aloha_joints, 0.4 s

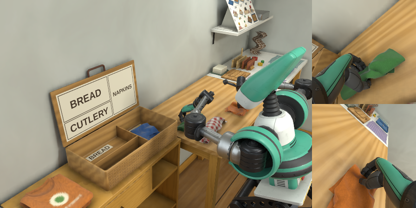R joints 109 97 -97 116 54 -96 107, 421 -535 816, 2 3 -100, 2 -100 -3, 5, tips 15 36 125, 21 59 126, 4 54 126, -13 48 122, -28 51 109. L joints 103 -10 -92 66 50 -80 80, 586 -182 815, 2 0 -100, -100 0 -2, 38, tips 15 -16 124, 21 -68 125, 4 -70 125, -12 -70 122, -28 -68 109. Torso joints 134. Base. Camera -155 1133 1712, 53 -71 -46, -80 -60 0
[1.795, -0.167, -1.599, 1.156, 0.879, -1.389, 1.398, 0.39, 0.015, -0.016, 0.124, 0.021, -0.068, 0.125, 0.004, -0.070, 0.125, -0.012, -0.070, 0.122, -0.028, -0.068, 0.109, 1.895, 1.701, -1.686, 2.026, 0.941, -1.674, 1.869, 0.06, 0.015, 0.036, 0.125, 0.021, 0.059, 0.126, 0.004, 0.054, 0.126, -0.013, 0.048, 0.122, -0.028, 0.051, 0.109, 0.134, 0.000, 0.000, 0.000]

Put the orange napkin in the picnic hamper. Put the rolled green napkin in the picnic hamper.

[1.793, -0.172, -1.602, 1.148, 0.877, -1.386, 1.398, 0.24, 0.015, -0.024, 0.124, 0.021, -0.060, 0.125, 0.004, -0.062, 0.125, -0.012, -0.061, 0.122, -0.028, -0.060, 0.109, 1.890, 1.696, -1.692, 2.021, 0.940, -1.670, 1.871, 0.00, 0.015, 0.038, 0.124, 0.021, 0.050, 0.125, 0.004, 0.047, 0.125, -0.013, 0.048, 0.122, -0.027, 0.050, 0.109, 0.134, 0.000, 0.000, 0.000]
